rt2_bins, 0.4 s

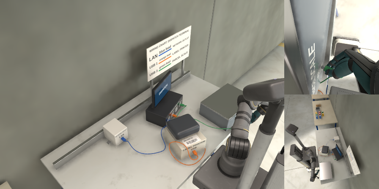R 192 -364 38, 61 78 -13, -20 0 -98, 5, tips 12 29 105, 18 46 106, 3 47 105. Base. Camera -192 847 1219, 57 -52 -64, -70 -71 -4

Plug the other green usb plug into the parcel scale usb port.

0 130 129 128 128 128 146 255 129 131 126 128 126 126 128 127 128 128 128 128
